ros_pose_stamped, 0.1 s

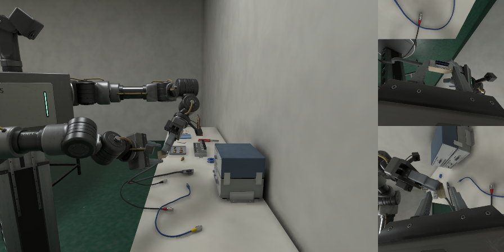R 548 304 240, -13 93 -33, 47 -24 -85, 45. L 540 345 238, 5 -66 -75, 66 -54 52, 57. Camera 1137 -153 493, -68 71 -20, 72 69 1
right_pose: {position: {x: 0.5482, y: 0.3039, z: 0.2398}, orientation: {x: -0.781, y: -0.238, z: -0.089, w: 0.571}}
right_gripper: {position: 0.0453}
left_pose: {position: {x: 0.5403, y: 0.3447, z: 0.2377}, orientation: {x: 0.872, y: 0.340, z: -0.100, w: 0.337}}
left_gripper: {position: 0.0569}

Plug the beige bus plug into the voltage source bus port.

right_pose: {position: {x: 0.5477, y: 0.3077, z: 0.2386}, orientation: {x: -0.781, y: -0.238, z: -0.092, w: 0.570}}
left_pose: {position: {x: 0.5402, y: 0.3441, z: 0.2382}, orientation: {x: 0.873, y: 0.339, z: -0.101, w: 0.336}}
left_gripper: {position: 0.0469}
